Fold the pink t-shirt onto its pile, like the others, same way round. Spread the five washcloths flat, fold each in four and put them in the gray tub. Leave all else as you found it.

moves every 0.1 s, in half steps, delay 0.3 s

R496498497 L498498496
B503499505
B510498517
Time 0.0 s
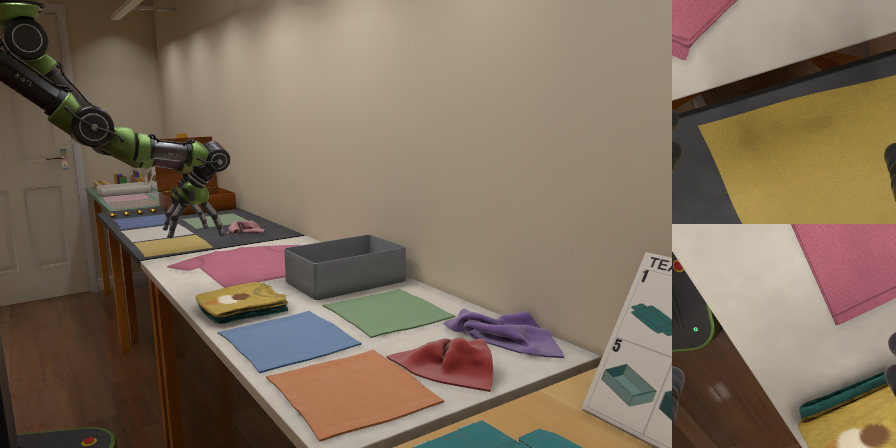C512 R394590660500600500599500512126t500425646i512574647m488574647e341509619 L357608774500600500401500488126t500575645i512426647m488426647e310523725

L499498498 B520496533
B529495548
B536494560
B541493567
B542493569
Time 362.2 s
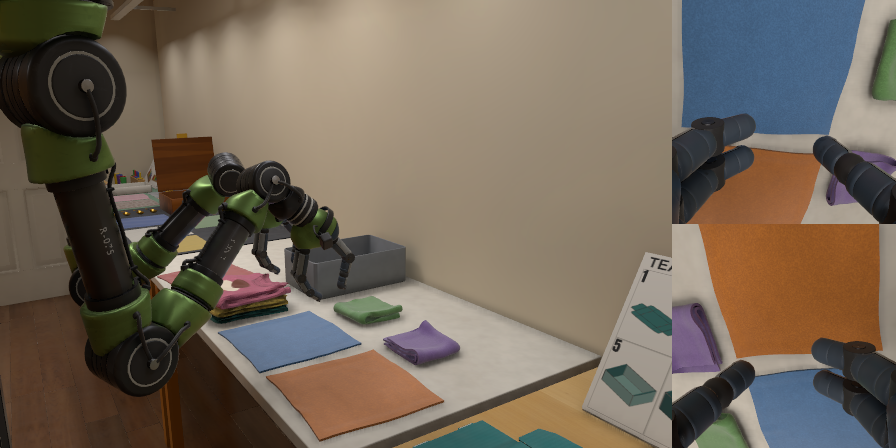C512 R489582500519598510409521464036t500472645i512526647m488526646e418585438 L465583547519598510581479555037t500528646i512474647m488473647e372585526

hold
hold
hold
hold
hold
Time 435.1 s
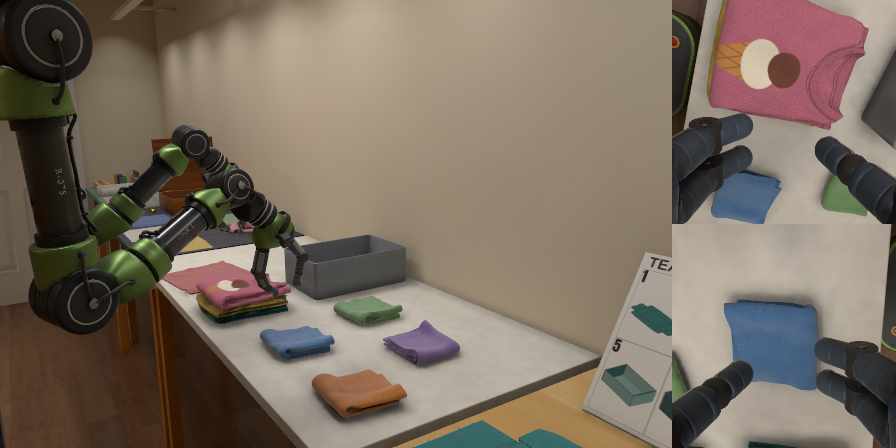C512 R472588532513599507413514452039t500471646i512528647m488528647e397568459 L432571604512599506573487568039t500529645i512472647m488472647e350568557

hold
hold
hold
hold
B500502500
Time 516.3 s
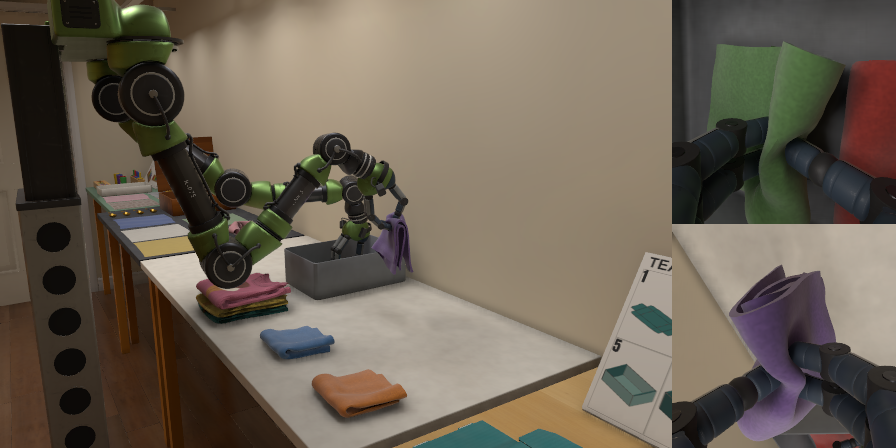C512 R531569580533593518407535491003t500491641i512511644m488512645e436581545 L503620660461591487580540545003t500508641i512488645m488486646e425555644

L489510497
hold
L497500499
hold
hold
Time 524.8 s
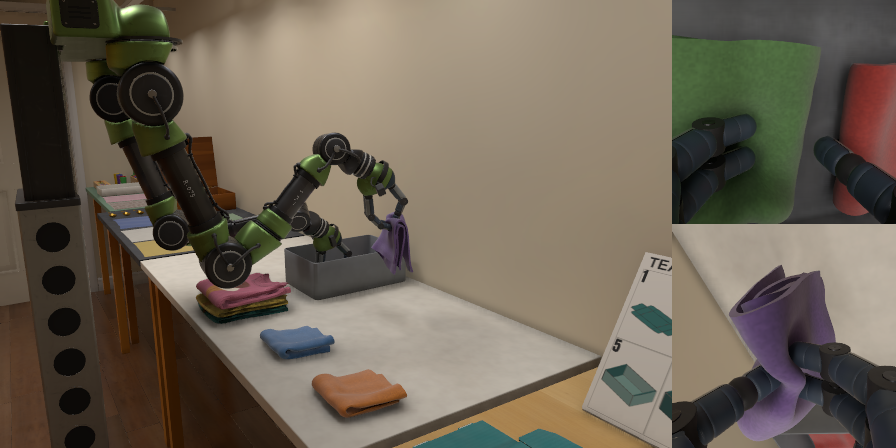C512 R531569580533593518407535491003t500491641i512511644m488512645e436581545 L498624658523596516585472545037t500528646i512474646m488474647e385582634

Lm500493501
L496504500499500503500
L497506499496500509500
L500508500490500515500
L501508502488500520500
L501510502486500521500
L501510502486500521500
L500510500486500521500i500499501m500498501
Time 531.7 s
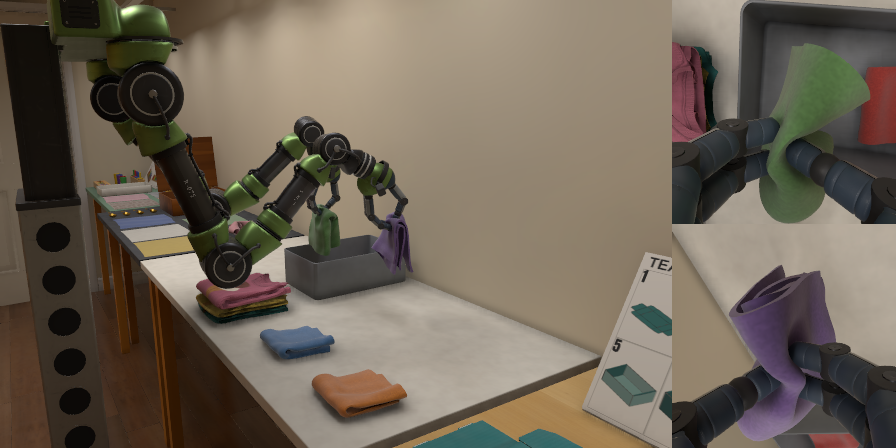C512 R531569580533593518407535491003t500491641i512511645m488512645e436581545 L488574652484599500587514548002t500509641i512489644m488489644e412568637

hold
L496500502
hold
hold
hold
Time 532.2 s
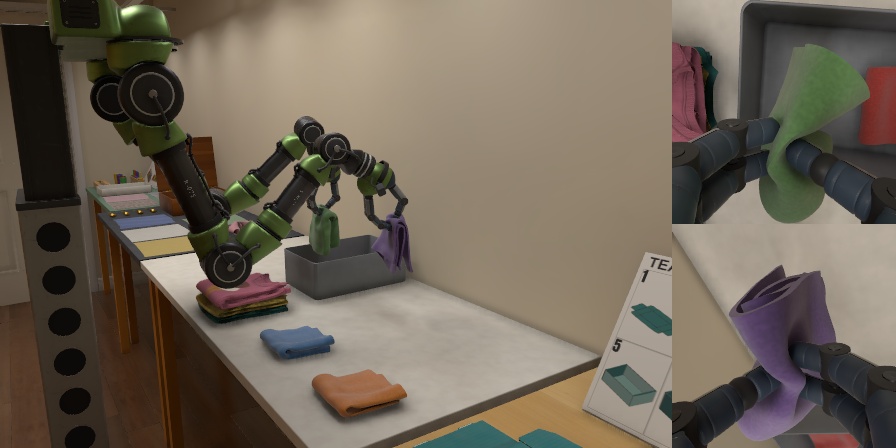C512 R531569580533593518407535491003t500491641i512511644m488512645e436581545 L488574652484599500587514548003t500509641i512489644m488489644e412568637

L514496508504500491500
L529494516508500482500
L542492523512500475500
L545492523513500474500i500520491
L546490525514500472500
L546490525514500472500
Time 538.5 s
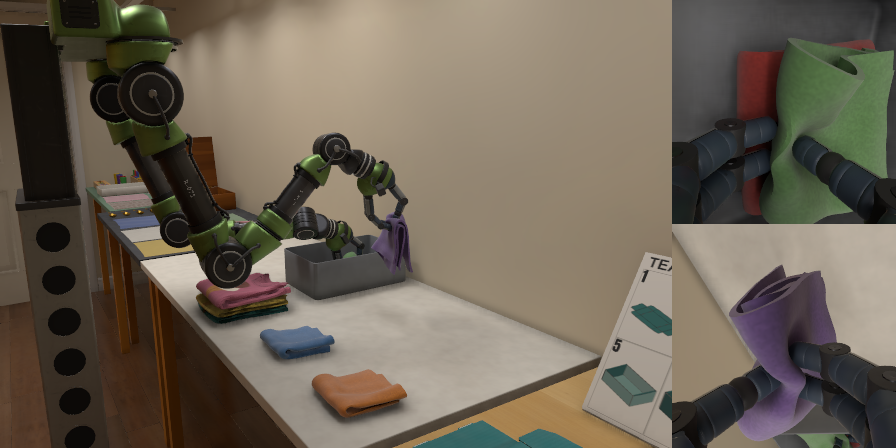C512 R531569580533593518407535491003t500491641i512511645m488512645e436581545 L513620665542586529575449542017t500518645i512483646m488484646e390580634

L496496497497500504500t500503500i500496500m500496500
L494496497497500504500t500502500m500497500
L488496495497500506500i500498500
L479494491496500509500t500501500
L473494488496500509500
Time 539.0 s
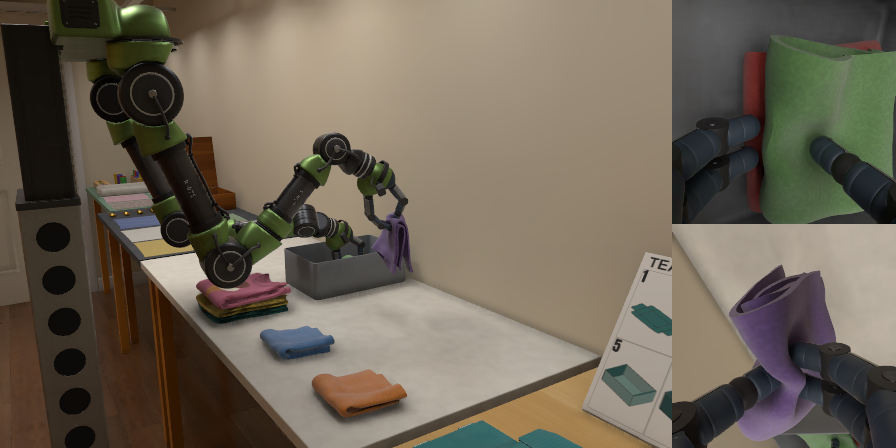C512 R531569580533593518407535491003t500491641i512511645m488512645e436581545 L512620664539588528577452543033t500526646i512475647m488475647e390580635

L469496485496500509500
L469496485494500510500
L472496486494500510500t500501500i500499500m500499500
L472494486495500512500
L473492488495500512500
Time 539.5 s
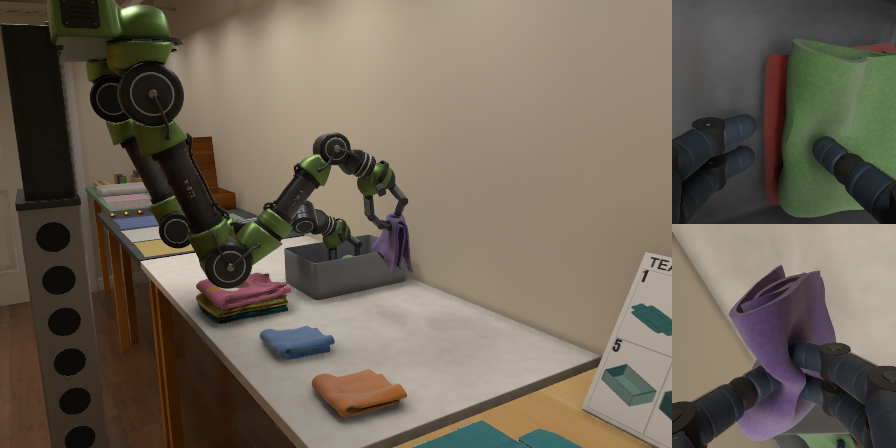C512 R531569580533593518407535491003t500491641i512511645m488512645e436581545 L507619662534591525579458544036t500527646i512474647m488474647e388581634

L482474496495500512500
L493456504493500513500
L501440511493500513500
L505434513492500514500
L503434514492500515500
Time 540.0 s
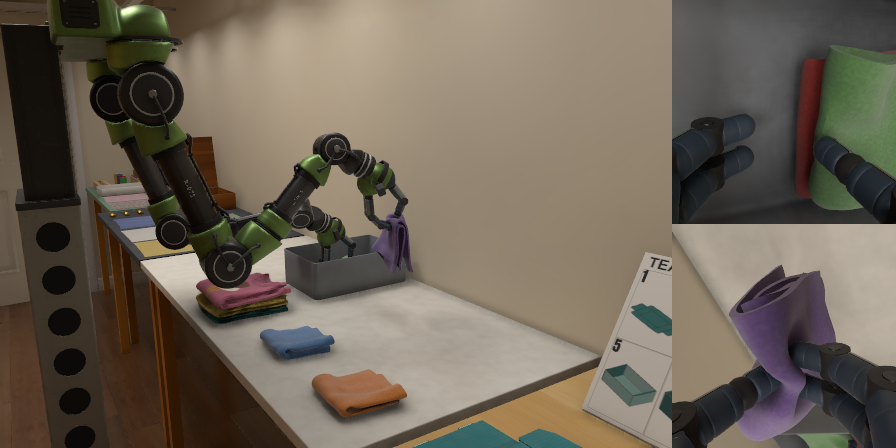C512 R531569580533593518407535491003t500491641i512511645m488512645e436581545 L502617660526594522582466546037t500528646i512473647m488473647e388580634

L506434515492500514500
L512436523491500512500
L521438534488500511500
L527438542488498511500
L529438546486498512500
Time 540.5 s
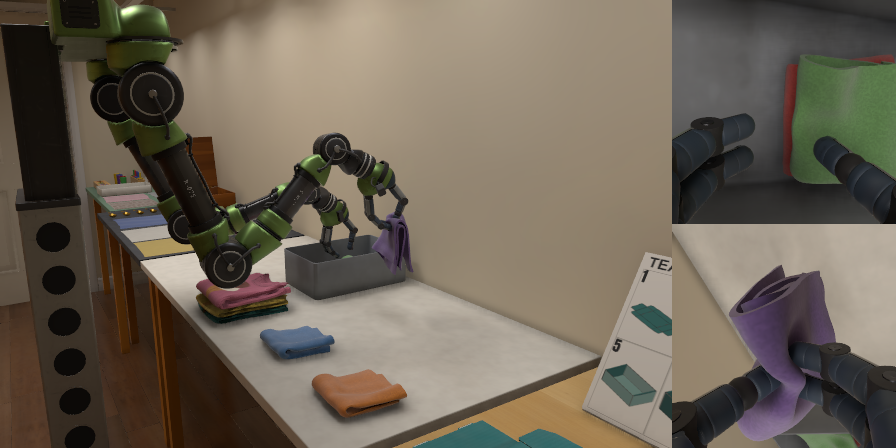C512 R532569580533593518407535491003t500491641i512511645m488512645e436581545 L503603662517597516585478547037t500528646i512473647m488473647e398576637

L531440545485498510500
L530442543487500509500
L519458531
L508476514495500503500
hold
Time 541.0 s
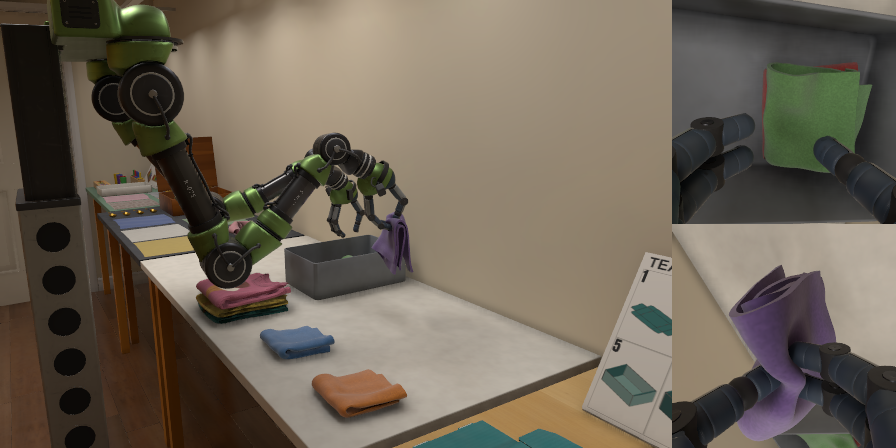C512 R532569580533593518407535491003t500491641i512511645m488512645e436581545 L510591671508599506586490550037t500528646i512473647m488473647e412567644

L498496501
hold
hold
hold
hold
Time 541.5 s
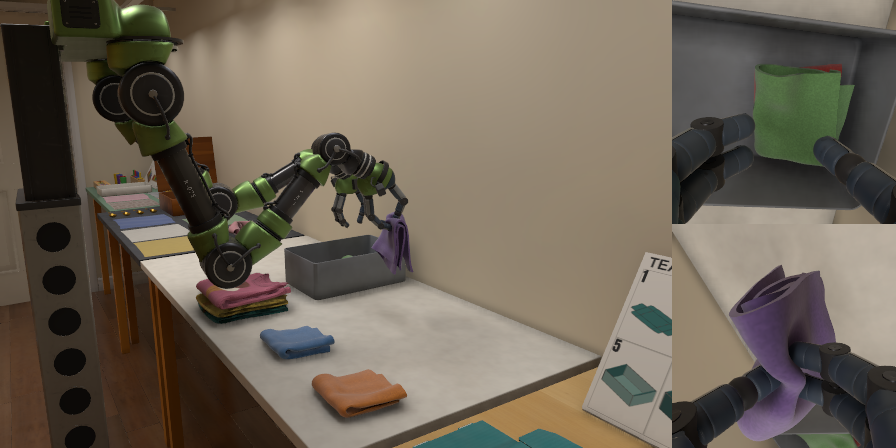C512 R531569580533593518407535491003t500491641i512511645m488512645e436581545 L512587674506600503586493550037t500528646i512473647m488473647e415565645

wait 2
L507516496504500498500t500499500i500501500m500501500
L518534495504502495500t500494498i500504499m500505499
L526548493506502494500t500496500i500503500m500504500
L527550492506502494500t500492498i500506499m500506499
L527550492506502494500t500484494i500513496m500513496
L527548492507502492500t500496500i500504500m500504500
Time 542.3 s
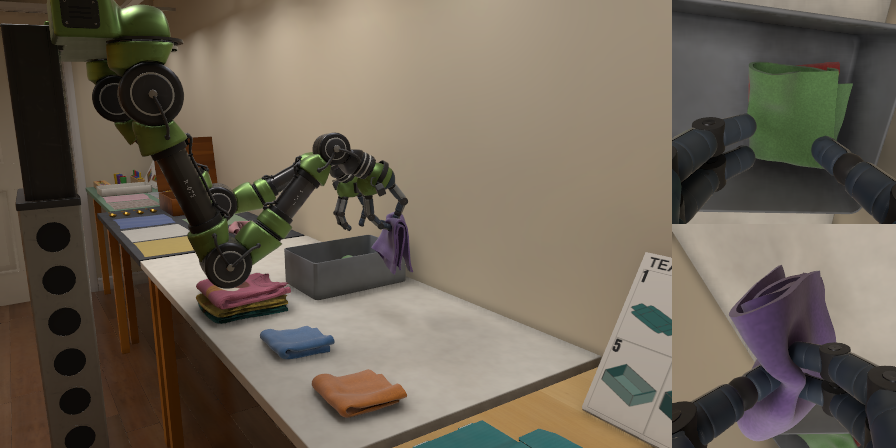C512 R531569580533593518407535491003t500491641i512511645m488512645e436581545 L514592673508600505586491549031t500524645i512476646m488476646e415565644

L527548492507502492500t500502502i500499501m500500501
L527550492507502492500t500498500i500502500m500503500
L527550492505502493500t500501502i500501501m500501501
L526548493506502494500t500494498i500505499m500505499
L518546495504502495500t500485493i500512496m500513495
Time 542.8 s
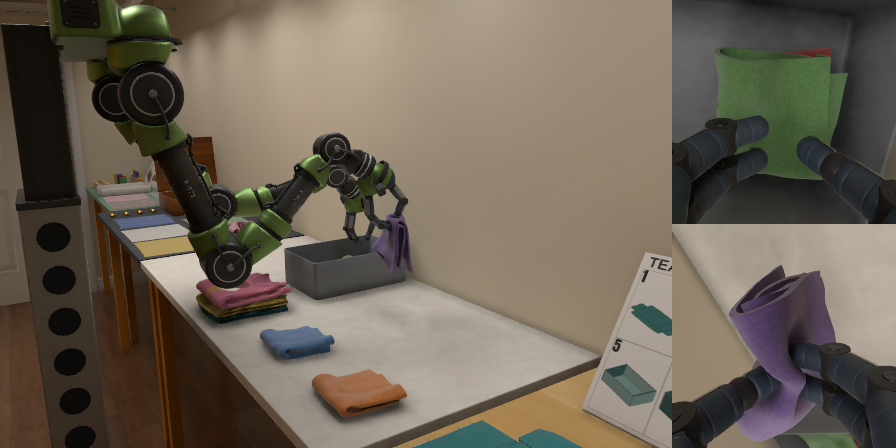C512 R531569580533593518407535491003t500491641i512511645m488512645e436581545 L521603672512599509587485548019t500518644i512481646m488482646e415565643

L508544498t500499500i500501500m500501500
L500542500t500493498i500506498m500506498
L497540499t500510505i500494503m500492503
L497538499m500494502
L497538499
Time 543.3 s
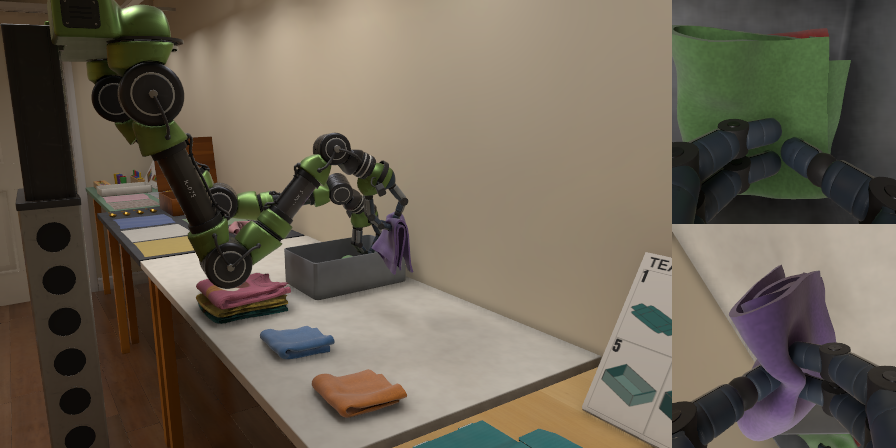C512 R532569580533593518407535491003t500491641i512511645m488512645e436581545 L525613671515598512587481546003t500509642i512488644m488490644e416564642

L497530499
L497520499
L496514500
L496512502t500502501m500498501
L496514502
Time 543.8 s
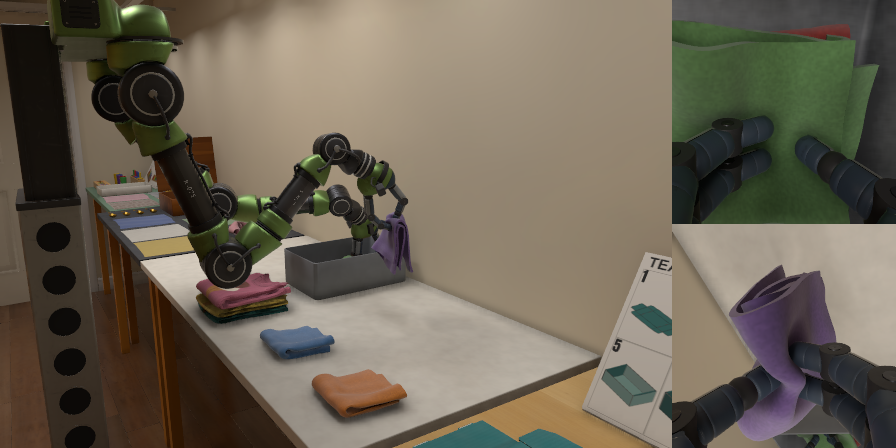C512 R531569580533593518407535491003t500491641i512511645m488512645e436581545 L525620671515598512587481546013t500516645i512485646m488485646e416564642

L496514500i500498501
L485512494t500502501m500497502
L473510488499500503500
L464510483497500504500t500502500m500495502
L458508482t500502500i500495502
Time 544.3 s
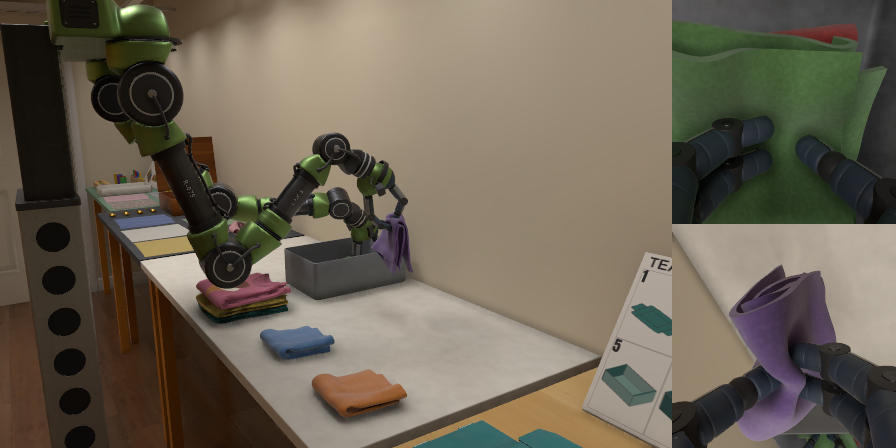C512 R531569580533593518407535491003t500491641i512511645m488512645e436581545 L525622671516598512587480546013t500516645i512486646m488486646e416564642

L458508482497500504500m500493503
L458508482i500493503m500492503
L458508482498500505500m500491503
L457508480i500492503
L457508480498500505500m500490503
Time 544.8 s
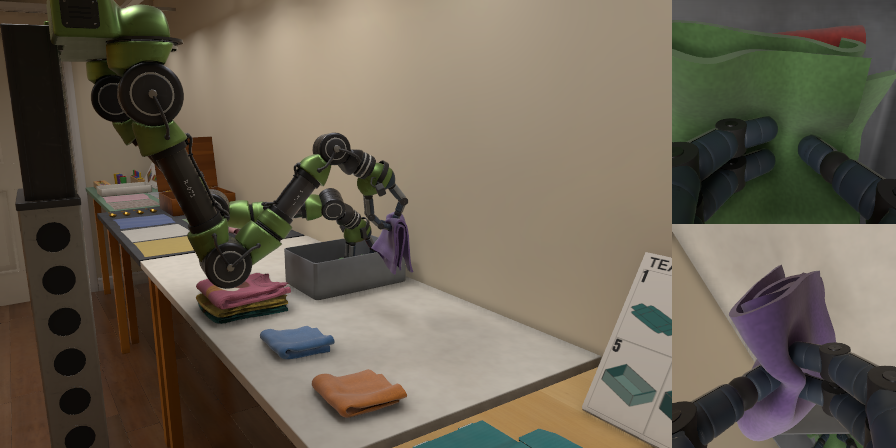C512 R531569580533593518407535491003t500491641i512511645m488512645e436581545 L518622667515598511587482546013t500518645i512487646m488487646e409570640

L457510480t500501501i500492503
L458508482498500505500i500491503m500490503
L458508482497500506500i500491502m500489502
L457510480i500491502
L457510480i500491502
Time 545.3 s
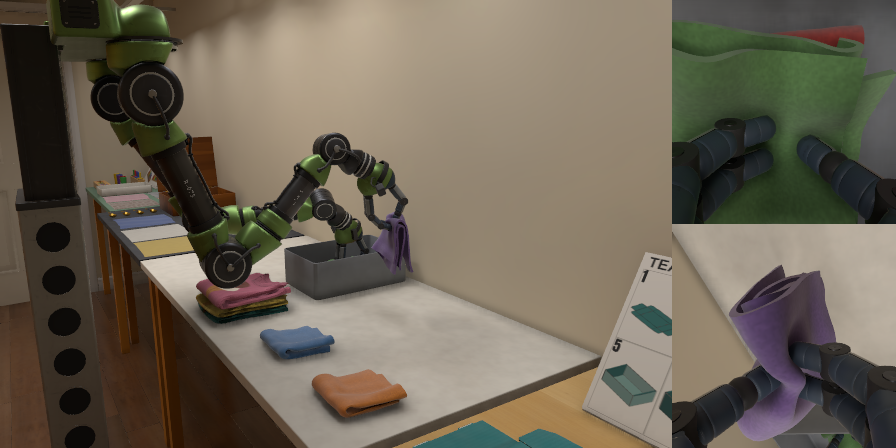C512 R531569580533593518407535491003t500491641i512511645m488512645e436581545 L510622663512599510587484546013t500517645i512486647m488486646e402574638

L457510480497500504500m500490503
L458508482498500505500t500503501
L458510482498500505500t500504501i500491502
L458510482498500505500
L457510480
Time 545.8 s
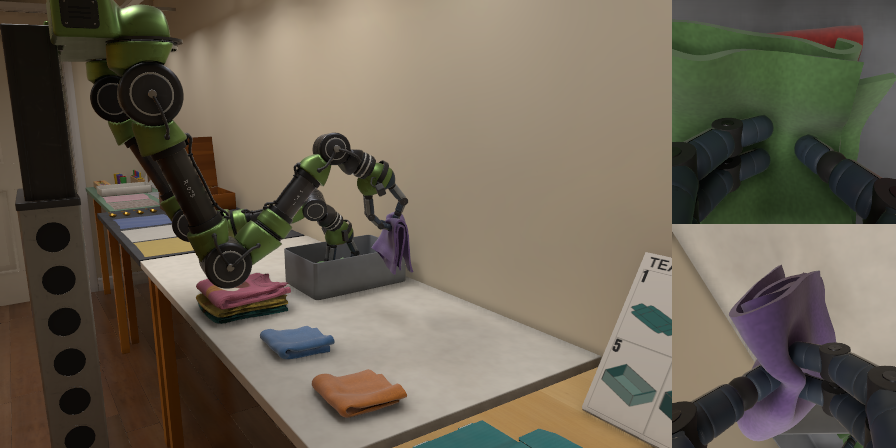C512 R531569580533593518407535491003t500491641i512511645m488512645e436581545 L503622659510599509587487547014t500516645i512484647m488484646e396577636

L457510480497500504500t500505501
L457510480498500505500
L459510484
L468508488498500505500t500505501
Lt500506501
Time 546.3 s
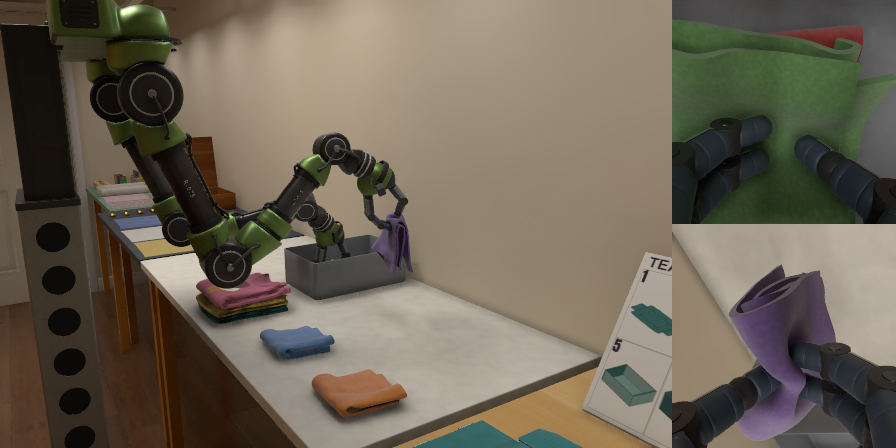C512 R531569580533593518407535491003t500491641i512511645m488512645e436581545 L495622655508599508588489547014t500516645i512484646m488484646e390580635

hold
Lt500506502
Lt500504501i500496501m500494502
Lt500497499i500502499m500502499
R497498504 L496502500t500498500m500501500
R498498508 L496488502500498500500t500499500i500500501m500499500
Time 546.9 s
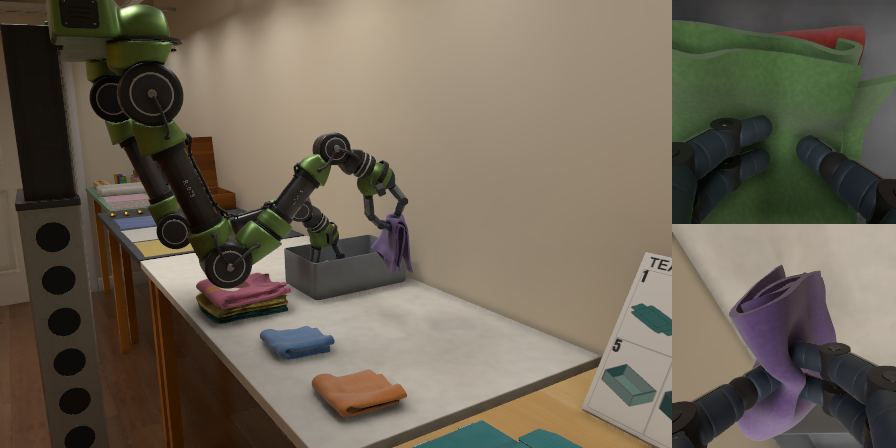C512 R531569580533593518407535491003t500491641i512511645m488512645e436581545 L492622654507600508588491547015t500517645i512484646m488485646e387581634

R499500514497498499500 L497472504t500503501i500497501m500496501
R498500517 L500462504i500496501
R498498517497496499500 L500456504499498498500t500505501i500495501m500494501
R497498515 L500454504t500505501i500495501m500495501
R497498515 L499454503501498497500
R497498515499496498500 L499456503m500499500
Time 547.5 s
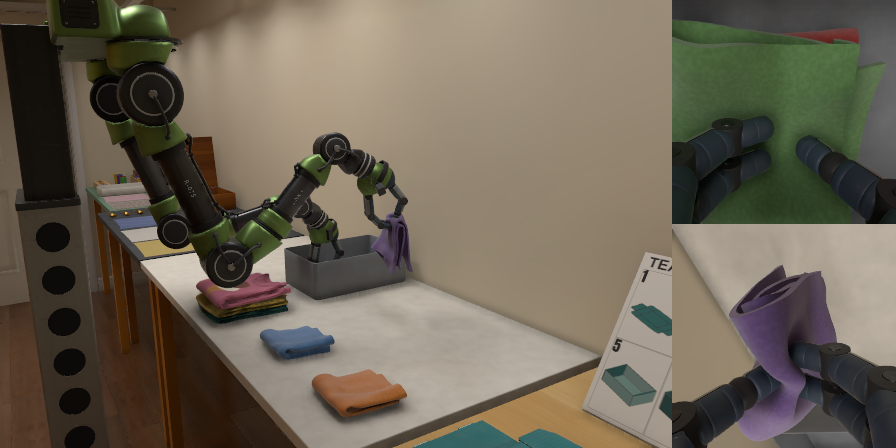C512 R532569582533593517407535490003t500491641i512511645m488512645e436580546 L492618654506600508588491547016t500517645i512484646m488484646e388580635

R496498525499494498500 L499450510501498497500t500502500i500498500m500498500
R493498545499492498500 L494442522499496498500
R491498562496490497500 L488434532498494496500t500503500i500497500m500497500
R489498572496490497500 L484430538498494496500
R488498575495490496500 L483430539498494496500t500503500i500496500m500497500
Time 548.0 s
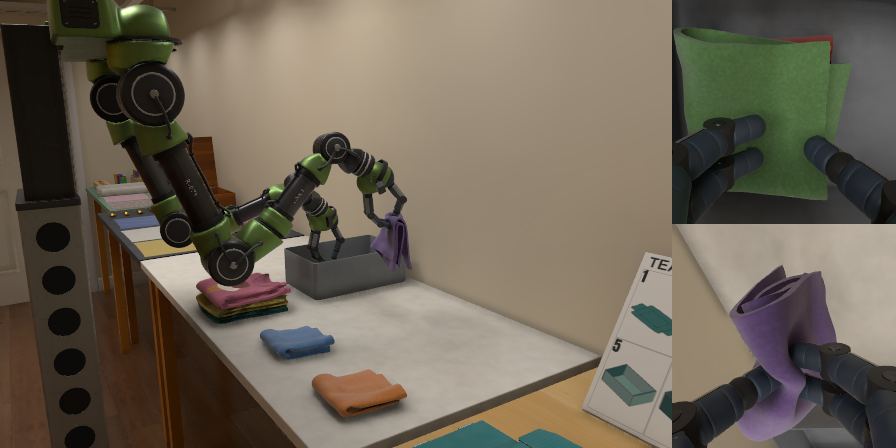C512 R531569587533593517408536487003t500491641i512511645m488512645e437580548 L492608655508599508587489549025t500522646i512479647m488479646e390580635

R488498575498490496500 L481430540499494498500
R487498573498488496500 L483430539499494498500t500503500i500497500m500496500
R489498572498488496500 L483430539498492496500i500498500
R489498572497488495500 L483428539498492496500t500504500i500497500m500496500
R490500574497488495500 L483430539498494496500
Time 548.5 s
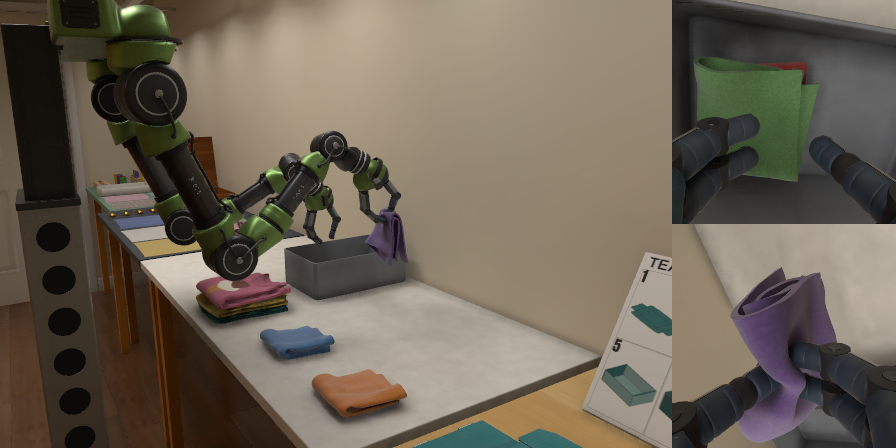C512 R529569602534593517409537479003t500491641i512511645m488512645e438578554 L489593663510599507584488553033t500526646i512475647m488476647e393578638

R488500575497490495500 L484440541498494496500t500502500
R489500576496492497500 L483456544496492497500
R488500577498494496500 L480472547495492498500
R488500579497494495500 L481480549495492498500
R486502578497496495500 L481484549494492497500
